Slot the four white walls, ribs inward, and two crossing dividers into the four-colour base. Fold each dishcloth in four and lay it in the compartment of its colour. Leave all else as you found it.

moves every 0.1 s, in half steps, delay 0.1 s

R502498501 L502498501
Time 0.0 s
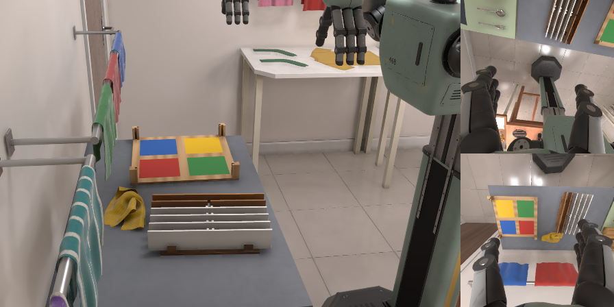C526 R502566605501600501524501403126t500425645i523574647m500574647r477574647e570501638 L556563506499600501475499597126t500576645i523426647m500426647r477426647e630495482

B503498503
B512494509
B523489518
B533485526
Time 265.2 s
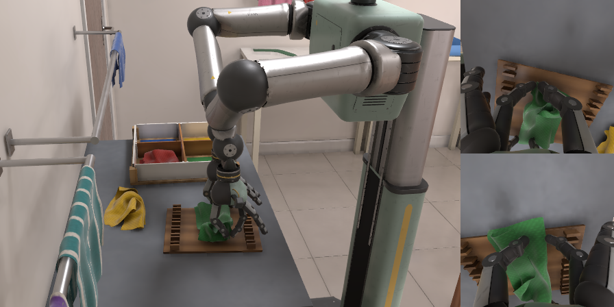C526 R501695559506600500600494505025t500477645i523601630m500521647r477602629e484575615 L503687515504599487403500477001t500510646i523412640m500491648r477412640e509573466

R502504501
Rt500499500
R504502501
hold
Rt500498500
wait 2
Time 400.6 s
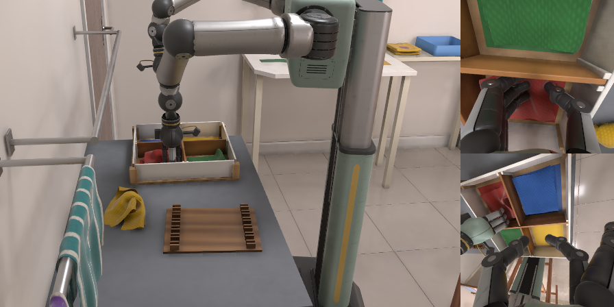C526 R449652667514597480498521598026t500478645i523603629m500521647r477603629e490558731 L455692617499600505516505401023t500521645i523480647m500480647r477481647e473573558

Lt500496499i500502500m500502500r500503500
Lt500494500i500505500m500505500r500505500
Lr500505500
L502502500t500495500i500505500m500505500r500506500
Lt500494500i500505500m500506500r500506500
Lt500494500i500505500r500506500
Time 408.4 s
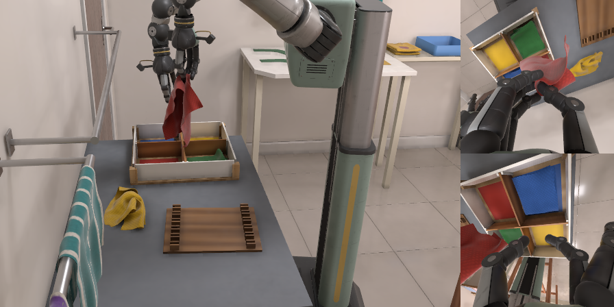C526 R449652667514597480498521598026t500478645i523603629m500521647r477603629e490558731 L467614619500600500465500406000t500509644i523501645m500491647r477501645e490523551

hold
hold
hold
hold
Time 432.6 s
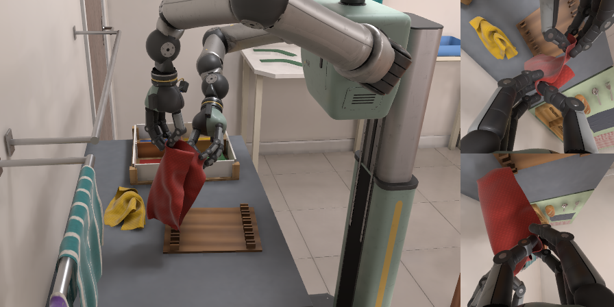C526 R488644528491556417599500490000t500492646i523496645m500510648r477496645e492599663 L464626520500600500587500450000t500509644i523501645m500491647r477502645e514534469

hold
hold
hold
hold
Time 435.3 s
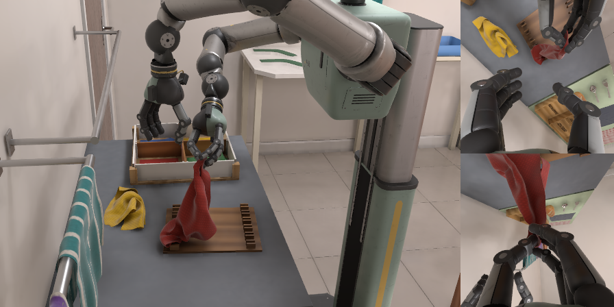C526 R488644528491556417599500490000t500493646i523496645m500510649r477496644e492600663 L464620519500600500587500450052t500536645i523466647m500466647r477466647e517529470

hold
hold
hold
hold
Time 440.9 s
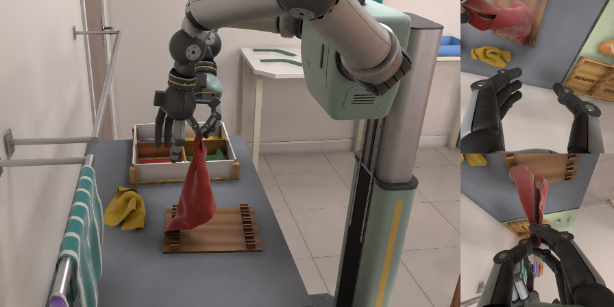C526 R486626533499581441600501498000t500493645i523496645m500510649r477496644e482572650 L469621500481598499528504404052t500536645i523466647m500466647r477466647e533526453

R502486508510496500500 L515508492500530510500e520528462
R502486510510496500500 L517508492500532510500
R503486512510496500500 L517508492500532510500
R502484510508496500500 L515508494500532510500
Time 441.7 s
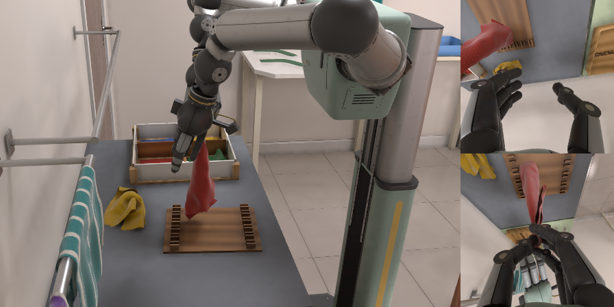C526 R486620537501588453600500503000t500493645i523496645m500510649r477496644e481562644 L475625497468594511479504402052t500536645i523466647m500466647r477466647e545538437

R501488512511496502500e504462489 L515508494500532510500
R503486512510496500500e505460488 L518510496502532510500e534542469
R503486512510496500500e505464488 L516512496503530512500e535550467
R503488512511498502500e505464486 L516512498505532511500e539548472
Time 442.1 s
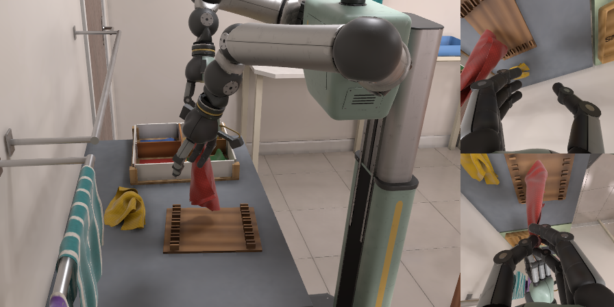C526 R486618539502592460600500506000t500493645i523496645m500510649r477496644e482554642 L478628495465591519456502410052t500536645i523466647m500466647r477466647e553546430

R501488512511498502500e507464486 L519514502509532510500
R501488514510496500500e507466488 L520516506511530510500
R501488514510496500500e508466484 L519518510513530509500
R501490514511496502500e508466484 L519520512513530509500
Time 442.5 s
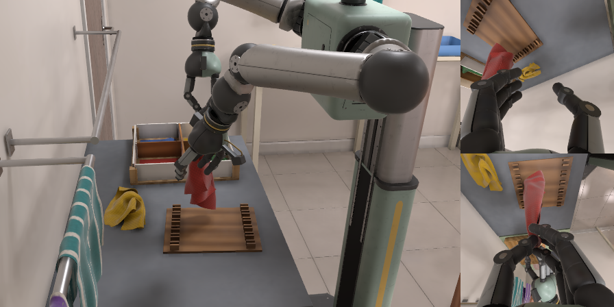C526 R486615542503595468600500508000t500493645i523496645m500510649r477496644e483546639 L481632495463587534436503424052t500536645i523466647m500466647r477466647e563555425

R501492514511496502500e508470484 L519518510513528509500
R501490514511498502500e510468483 L519518510514528509500e527538492
R501492514511498502500e510468483 L517518510514528509500e523534494
R501492514511496502500e512468483 L519520510513530509500
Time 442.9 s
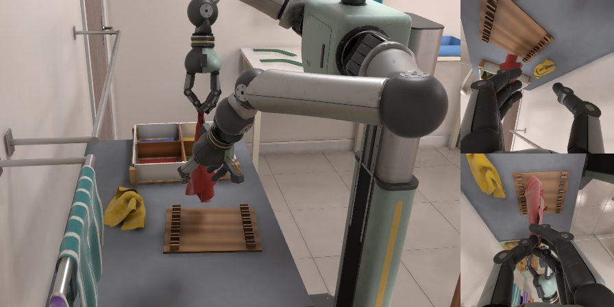C526 R485613544502597475599501511000t500493645i523496645m500510649r477496644e486539636 L485636498467580550420504440052t500536645i523466647m500466647r477466647e570564422

R501492514511496502500e512470483 L519520510513530509500
R501492514511498502500e512472481 L519520510514528509500
R501492514510498500500e512472483 L517518510514528509500
R501492512510498500500e512472483 L517518510512526507500e490514500
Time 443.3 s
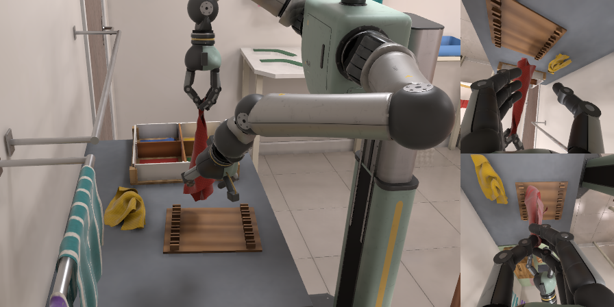C526 R485612547502599484599501513000t500493645i523496645m500510649r477496644e488532633 L489641500474572564408503460052t500536645i523466647m500466647r477466647e574568421

R500494510509496502500e512474483 L515516511510524506500
R502496510506496501500e513478485 L513512509508520506500
R502496508506498501500e512480489 L510508506508516506500
R502496508 L507506504505510503500
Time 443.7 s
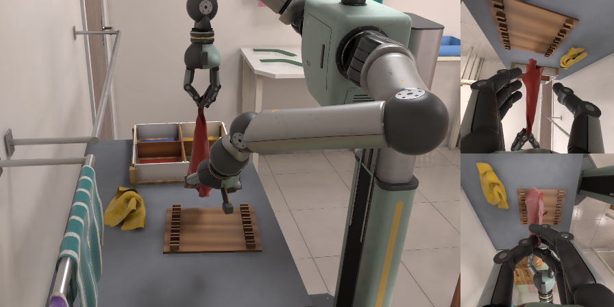C526 R485611549502599490599500515000t500493645i523496645m500510649r477496644e491526630 L492644502483566573403500476052t500536645i523466647m500466647r477466647e572570421

R501496506502500501500 L507504504502506501500
L505502505502504501500
hold
hold
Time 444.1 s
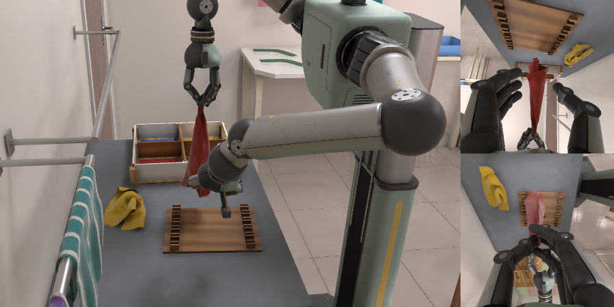C526 R485611550501600491599500516000t500493645i523496645m500510649r477496644e493525629 L492645502485564575402500481052t500536645i523466647m500466647r477466647e571571421

hold
hold
hold
R503498505 L501498504
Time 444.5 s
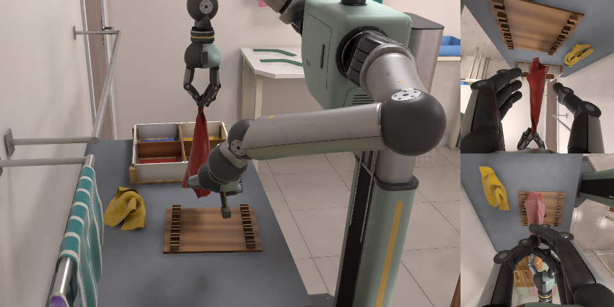C526 R485611550501600491599500516000t500493645i523496645m500510649r477496644e493525629 L492645502485564575402500481052t500536645i523466647m500466647r477466647e571571421

hold
hold
hold
hold
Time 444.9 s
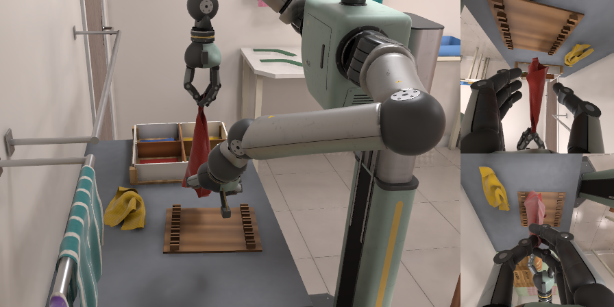C526 R485611550501600491599500516000t500493645i523496645m500510649r477496644e493525630 L492645502485564575402500481052t500536645i523466647m500466647r477466647e571571421

hold
hold
hold
hold
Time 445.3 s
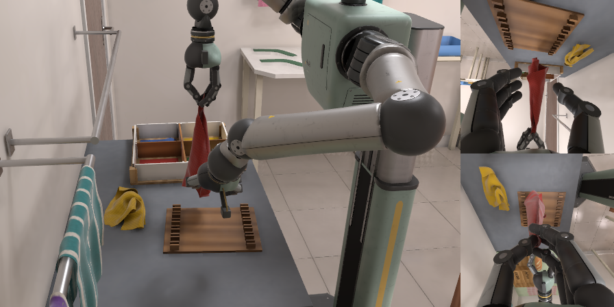C526 R485611550501600491599500516000t500493645i523496645m500510649r477496644e493524630 L492645502485564575402500481052t500536645i523466647m500466647r477466647e571571421

hold
hold
hold
hold
hold
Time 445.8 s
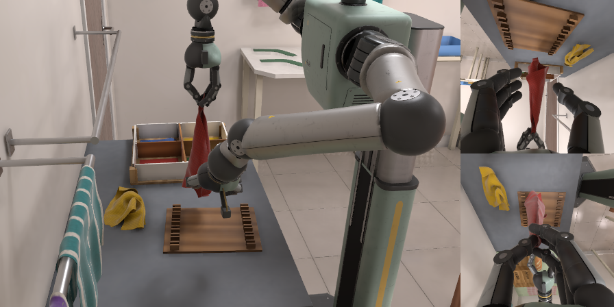C526 R485611550501600491599500516000t500493645i523496645m500510649r477496644e493524630 L492645502485564575402500481052t500536645i523466647m500466647r477466647e571571421

hold
R503498503500502500500 L501498504t500497500i500503500m500503500r500503500
R503498503500504500500 L501498506500498500500t500495500i500505500m500505500r500505500
R502500501500506500500 L502498508i500505500m500505500r500505500
R502500501500508500500 L502498508500496500500t500498500i500501500m500501500r500501500
R502498501500510500500 L500498510502496501500t500495499i500503499m500503499r500503499
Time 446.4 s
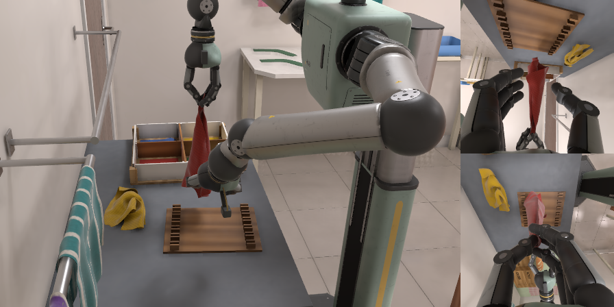C526 R485611550501600492599500513000t500493645i523496645m500510649r477496644e493525629 L492645503484564575402500480045t500533645i523470647m500470647r477470647e571571421

R502498501498512500500 L501500512502496501500t500499500i500501500m500501500r500501500
R502498501498516500500 L501502512502494501500t500497500i500502500m500502500r500502500
R502498501500518500500 L501500514502492501500t500499500
R504498501500520500500 L502500516502492501500
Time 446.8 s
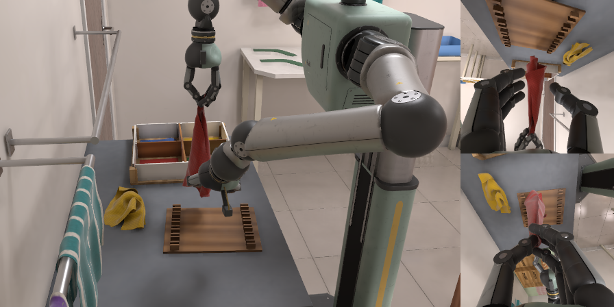C526 R485611550500600491600500503000t500493645i523496645m500510649r477496644e492525630 L492645505481563576403499476041t500530645i523472646m500471647r477472647e572571421

R504500499500520500500e506490492 L500500516502492501500
R502500500500522500500e513480493 L500502516502492501500
R502498500500522500500 L502500518504492501500i500499500
R504498501500522500500 L502500518504490501500
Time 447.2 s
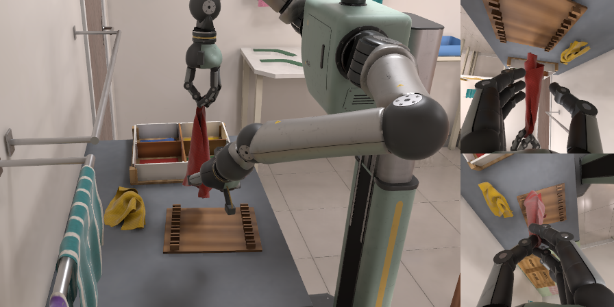C526 R485611549499600491599500488000t500493645i523496645m500510649r477496644e493523629 L491646508476561576404499471039t500529645i523473646m500472647r477472647e572572421

R504498501500522500500 L500502516503490503500
R502498501500520500500 L498502517503492503500
R502500501500520500500 L500502516502492501500
R502500500500522500500 L500500518502492501500
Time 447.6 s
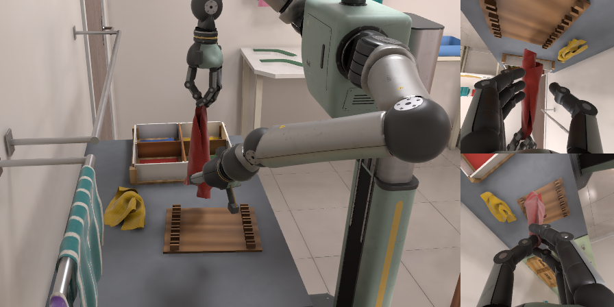C526 R485611549497600492596500472000t500493645i523496645m500510649r477496644e493523628 L491647511470558575407499464039t500529645i523472647m500472647r477472647e573573421

R502498500498524500500 L500500518504492501500
R502498500498522500500 L502502516504490501500
R502498501500522500500e501498494 L502502516502490501500
R504498501500522500500 L500500518503492503500
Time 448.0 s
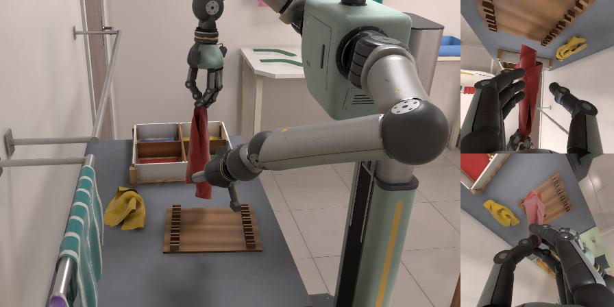C526 R485611548496600492590500457000t500493645i523496645m500510649r477496644e493524627 L490647514466556575409499459039t500529645i523472647m500472647r477472647e573574421

R504498499500520500500e508488492 L500500518503492503500
R502500500500520500500e512480491 L500502516502492501500
R502498501500522500500 L500502516504492501500
R504498501500522500500 L500500518504492501500
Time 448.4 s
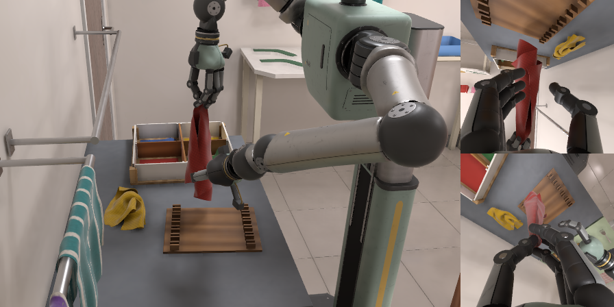C526 R485611548495600493581500442000t500493645i523496645m500511649r477496644e495521625 L490648518459554574412499452039t500529645i523472647m500472647r477472647e572575421

R502500500500522500500 L500502516502490501500
R502498500500522500500 L502502516502490501500
R502498500498520500500 L502500516502492501500
R502498500498522500500 L500500518503492503500
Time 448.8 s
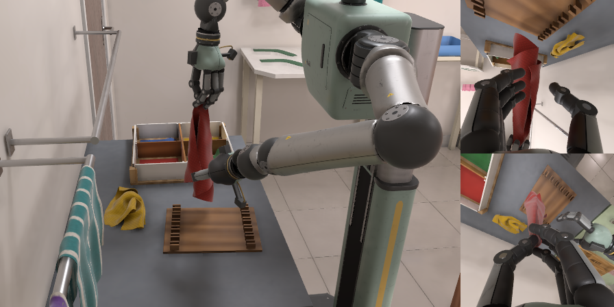C526 R485611547494600494570501428000t500493645i523496645m500511649r477496644e494522624 L489649521454552572416499446039t500529645i523472647m500472647r477472647e571577422

R502498501500522498500 L500502518503492503500
R502500501500520500500 L502502516502492501500
R502500501500518500500e504496491 L501500514502492501500
R504498501500514500500 L501500512502494501500
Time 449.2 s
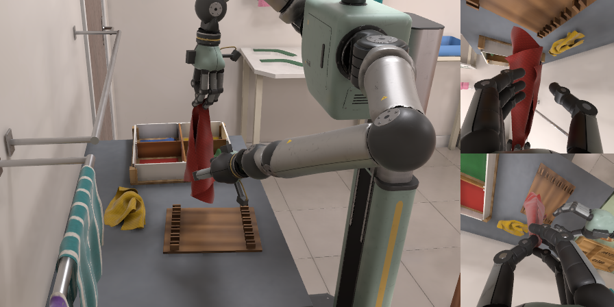C526 R485611547493600495557500418000t500493645i523496645m500511649r477496644e494522623 L488649524449549570419499441039t500529645i523472647m500472647r477472647e569578422

R504498501500512500500e508490492 L500500510502496501500
R502498501500512500500 L500500510502496501500
R502498501500510500500e509488494 L500500510
R502498501500506500500e507490496 L502500508500498500500
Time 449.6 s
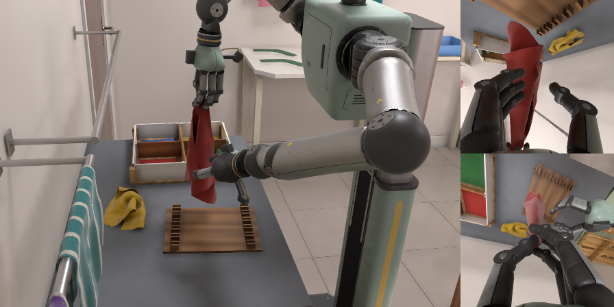C526 R486611546492600496549500413000t500493645i523496645m500511649r477496644e495520622 L488649526445547569421500438039t500529645i523472647m500472647r477472647e567579422

R502498501500504500500 L501498506500498500500
R502498501
hold
hold
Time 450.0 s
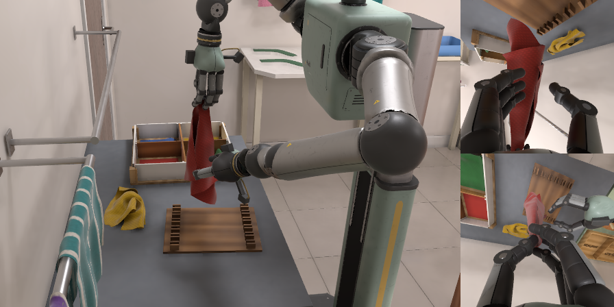C526 R486611546492600496546500411000t500493645i523496645m500511649r477496644e496519621 L488650527445547569422500437039t500529645i523472647m500472647r477472647e566580422

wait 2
L501500504t500498500i500503500m500503500r500503500
L499502504t500495500i500505500m500505500r500505500
L497506507m500505500r500505500
L496508509t500495500i500505500m500504500r500504500
L495510512t500499500i500501500m500501500r500501500
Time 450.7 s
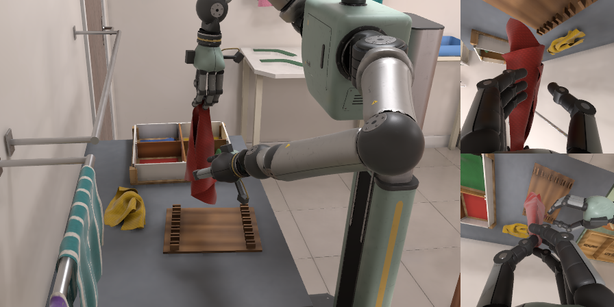C526 R486611546492600496546500411000t500493645i523496645m500511649r477496644e496519621 L487650528445547569422500437032t500526645i523475646m500476647r477476647e565580423

L495510512t500495499i500503500m500503500r500503500
L493510514t500498500m500501500r500501500
L493510512t500497500i500501500m500501500r500501500
L493512512t500500501
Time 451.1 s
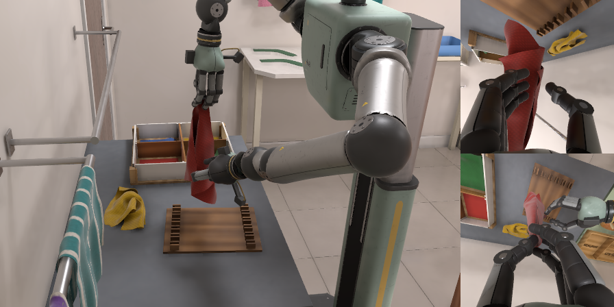C526 R486611546492600496546500411000t500493645i523496645m500511649r477496644e496519621 L486653530445547569422500437027t500523644i523478646m500479647r477479647e560582424

L491510513
L489508515
L489508513
L488506509
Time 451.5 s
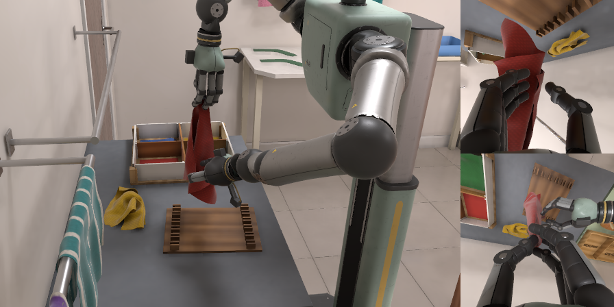C526 R486611546492600496546500411000t500493645i523496645m500511649r477496644e496519621 L483655532445547569422500437026t500523645i523479646m500479647r477479647e556584426

L487506507
L489504505
L490502502
L492502502
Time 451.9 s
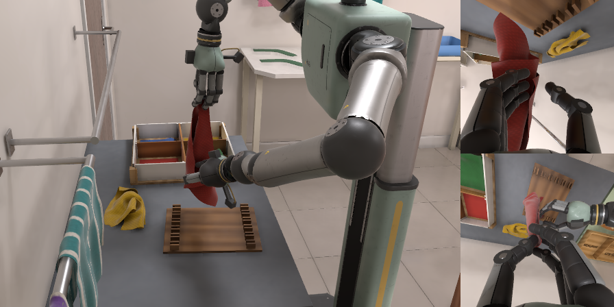C526 R486611546492600496546500411000t500493645i523496645m500511649r477496644e496519621 L480657534445547569422500437026t500523645i523479646m500479647r477479647e552585427

L494500501
hold
hold
hold
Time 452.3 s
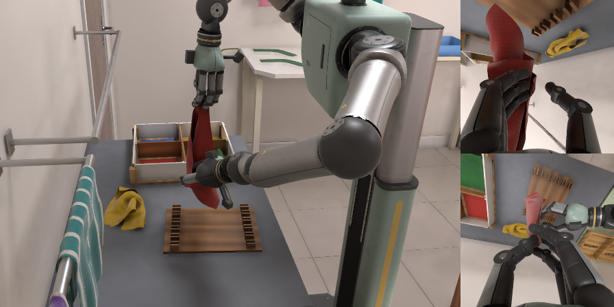C526 R486611546492600496546500411000t500493645i523496645m500511649r477496644e496519621 L478657533445547569422500437026t500523645i523479646m500479647r477479647e551585427

hold
hold
hold
hold
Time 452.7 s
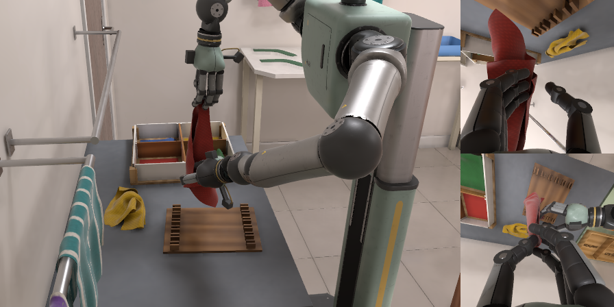C526 R486611546492600496546500411000t500493645i523496645m500511649r477496644e496519621 L478657533445547569422500437026t500523645i523479646m500479647r477479647e551585427

hold
L500500500
L498500500
L498498500
